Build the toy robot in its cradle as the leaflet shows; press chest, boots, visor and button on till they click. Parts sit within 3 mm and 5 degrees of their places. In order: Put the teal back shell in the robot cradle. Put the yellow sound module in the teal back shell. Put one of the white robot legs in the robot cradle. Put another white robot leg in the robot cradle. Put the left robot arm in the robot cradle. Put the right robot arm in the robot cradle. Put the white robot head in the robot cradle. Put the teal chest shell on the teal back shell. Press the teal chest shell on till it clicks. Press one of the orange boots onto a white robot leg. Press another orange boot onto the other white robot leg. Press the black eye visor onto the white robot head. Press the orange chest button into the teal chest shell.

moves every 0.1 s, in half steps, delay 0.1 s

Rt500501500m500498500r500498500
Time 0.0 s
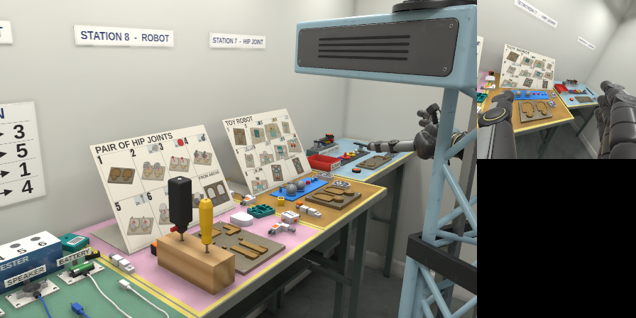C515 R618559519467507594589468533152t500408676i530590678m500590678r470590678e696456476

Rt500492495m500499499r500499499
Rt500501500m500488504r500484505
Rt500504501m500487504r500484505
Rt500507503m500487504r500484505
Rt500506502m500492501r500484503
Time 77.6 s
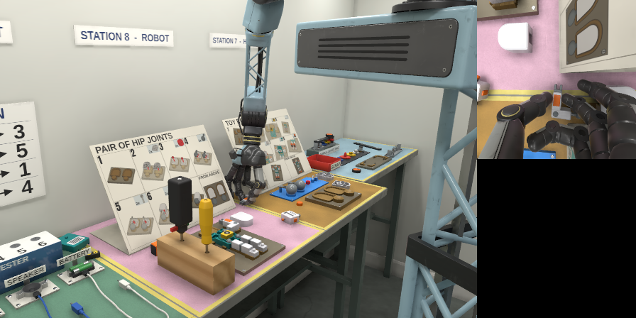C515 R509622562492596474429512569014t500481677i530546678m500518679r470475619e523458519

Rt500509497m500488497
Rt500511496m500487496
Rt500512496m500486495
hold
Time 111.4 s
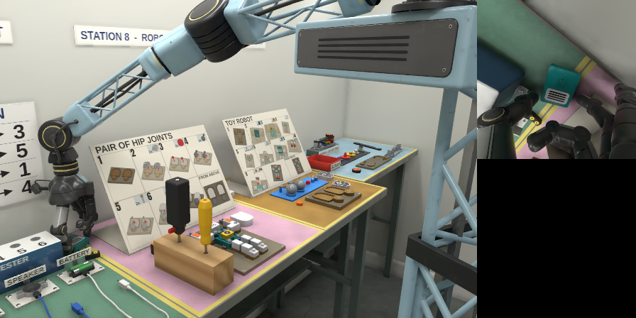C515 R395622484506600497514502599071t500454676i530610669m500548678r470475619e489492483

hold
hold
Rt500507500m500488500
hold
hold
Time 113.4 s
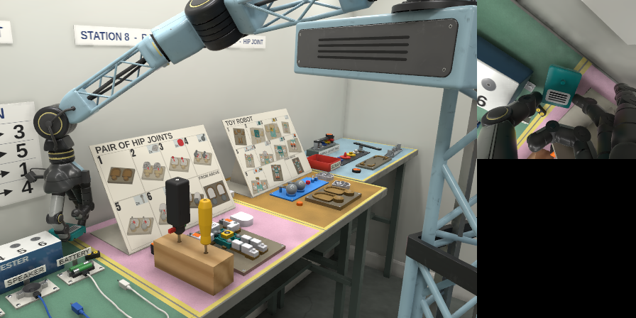C515 R393610482505600498514502599054t500461676i530610669m500539679r470475619e488482486

R485436476
R486436472
R491436464
R499434455
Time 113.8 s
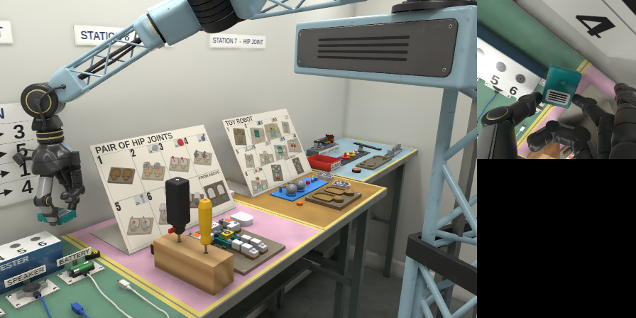C515 R390597475505600498514502599054t500461676i530610669m500539679r470475619e487472486

R515436440500502500500
R533442426500504500500e501424504
R556458421500506498500e509424507
R574472426498508498500e518430515
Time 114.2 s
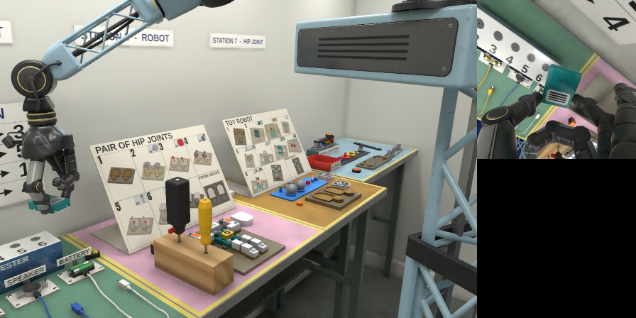C515 R396585461505600499517501599054t500461676i530610669m500539679r470475619e488457487

R590486441498510498500
R599490462498512500500
R604496495498514500500
R603500525498514498500
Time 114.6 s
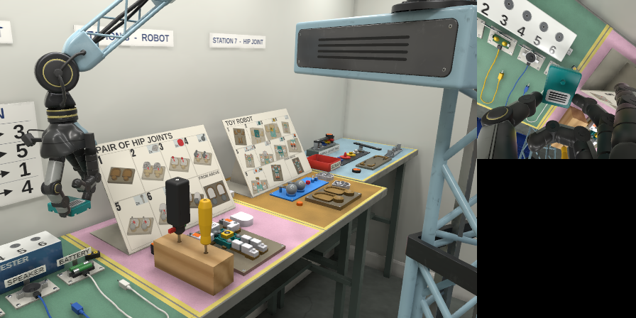C515 R416583452504600498525501597054t500461676i530610669m500539679r470475619e495443493

R599504553498514498500
R591504568498514498500
R583506579498514498500
R578506584498514500500e563478550
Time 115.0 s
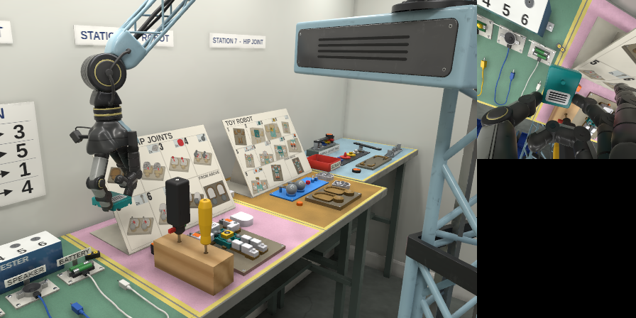C515 R436584465505600497535501594054t500461676i530610669m500539679r470475619e508436504

R576508584498514500500
R577510582500512498500
R584514577500510498500
R589518566500508498500
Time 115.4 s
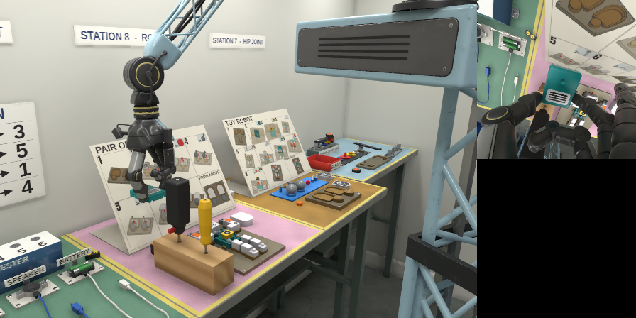C515 R453586482504600496543501590054t500461676i530610669m500539679r470475619e522432514

R598522551500506500500
R602524535500504500500
R604530520
R602536505
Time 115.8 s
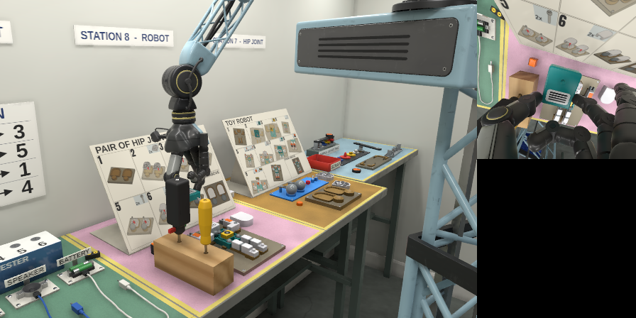C515 R475592490504600496546502589054t500461676i530610669m500539679r470475619e534430520

R594540494
R583542486
R567544486
R550546487
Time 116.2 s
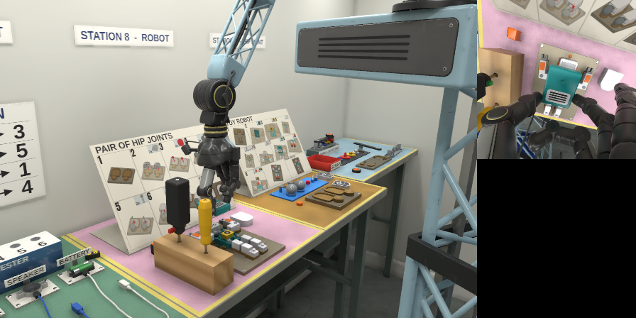C515 R492601488504600496546502589054t500461676i530610669m500539679r470475619e537432522

R534544491
R519540493
R509530495
R502520498
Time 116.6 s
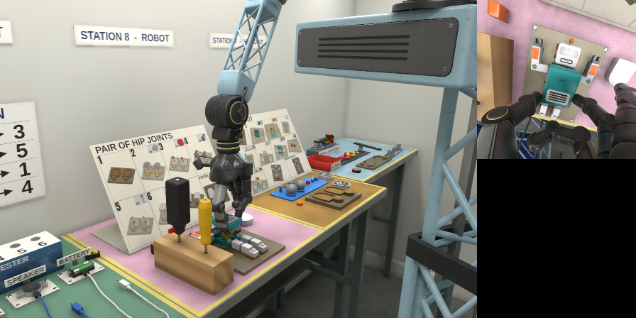C515 R497609486504600496546501589054t500461676i530610669m500539679r470475619e536439523

hold
R500502500
hold
hold
R500502500
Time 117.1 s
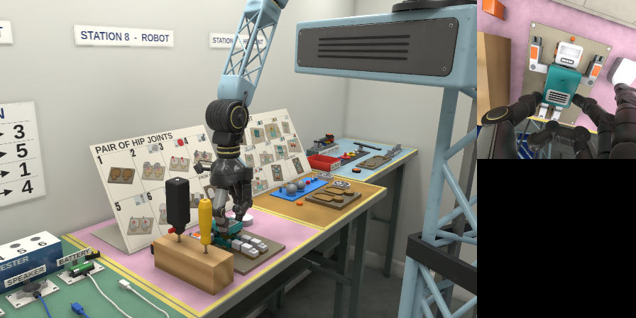C515 R497611486505600496546501589054t500461676i530610669m500539679r470475619e535440523

R500506500
R500510500
R502512498500502502500
R502512498
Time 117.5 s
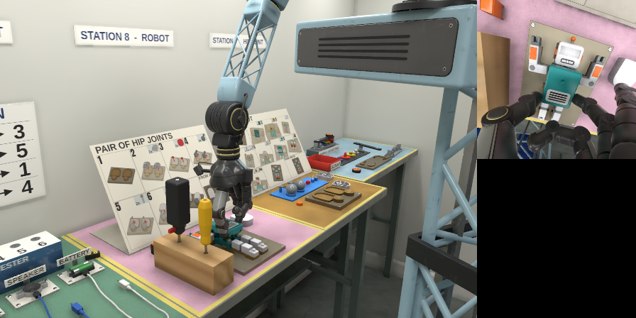C515 R497613486504600496546502589054t500461676i530610669m500539679r470475619e535442523

R502510500
R500510500
R500508500
R500506500
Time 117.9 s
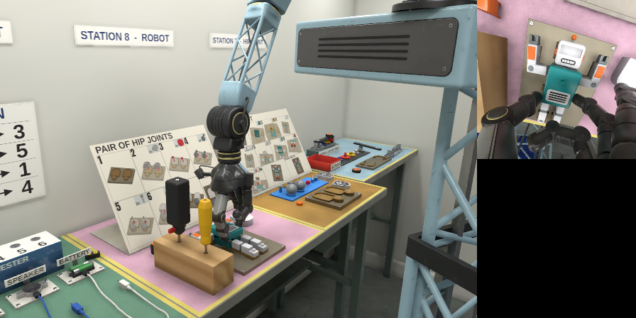C515 R498615486504600496547502588054t500461676i530610669m500539679r470475619e535444524

R500506500
R500506500
hold
hold
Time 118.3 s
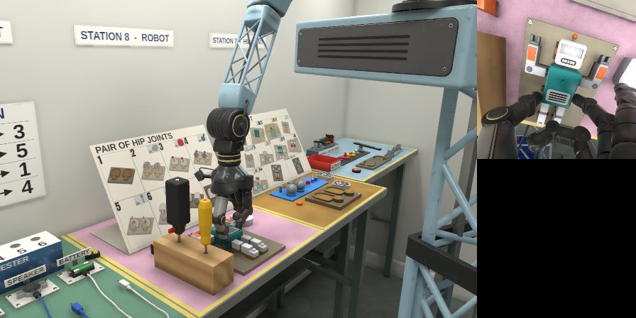C515 R498616486504600496547502588054t500461676i530610669m500539679r470475619e535445524

Rt500496500m500504500
Rt500489500m500508500
Rt500485500m500511500
Rt500489500m500507500
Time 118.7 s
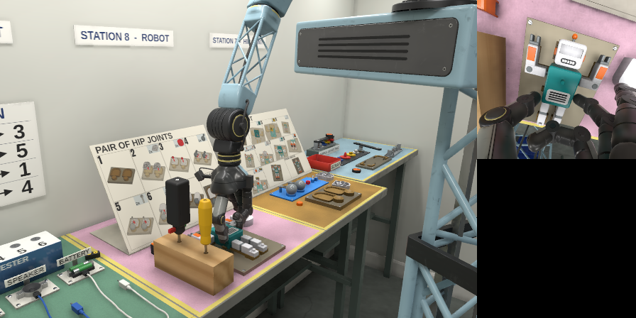C515 R498616486504600496547502588069t500453676i530610669m500546679r470475619e535445524

Rt500498500m500500499
Rt500503500m500496500
Rt500504500
Rt500503500m500498500
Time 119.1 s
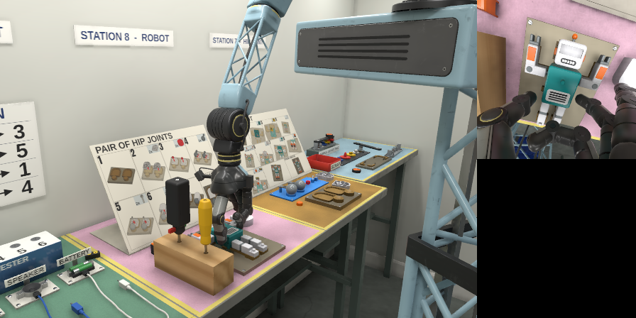C515 R498616486504600496547502588070t500452676i530610669m500545678r470475619e535445524

hold
hold
R500486500
R498474498
R493472493
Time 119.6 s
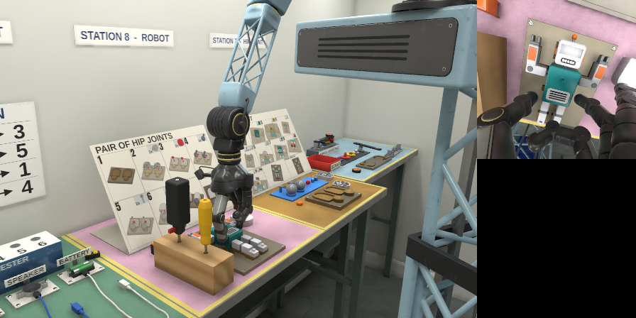C515 R497613486503600496547502588068t500453676i530610669m500544678r470475619e535442524

R486478486
R475486476
R468494469
R472502472
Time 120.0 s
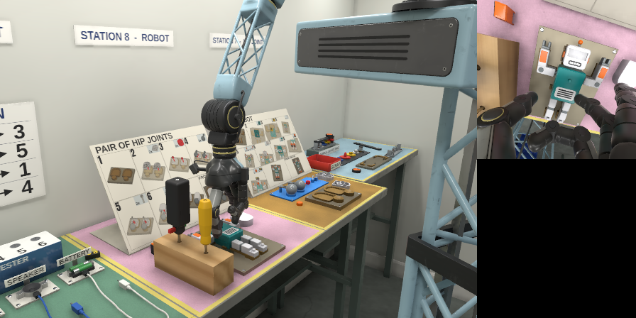C515 R493610481504600496547502588068t500453676i530610669m500544678r470475619e531440521

R479508479
R489512490
R496512497
R500512500
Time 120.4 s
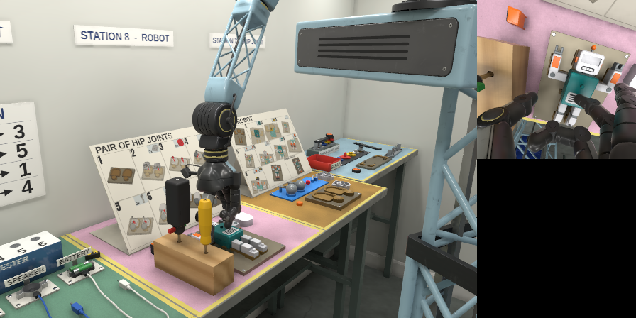C515 R490612479504600496547502588068t500453676i530610669m500544678r470475619e528443520

R500512500
R500514500500500500500
R500516500m500501502
R500516500m500500502
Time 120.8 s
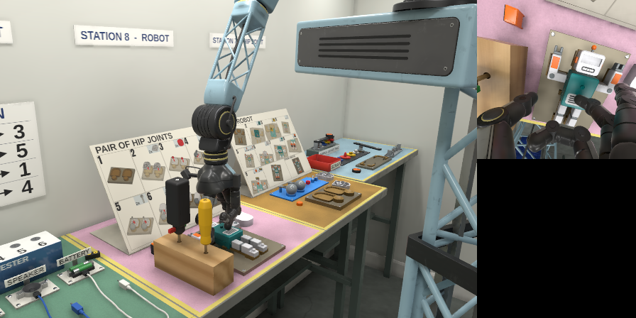C515 R490613479504600498547500588068t500453676i530610669m500544677r470475619e527444519

Rm500499503
Rm500497503
Rm500497503
R500512498
R500502498m500499502
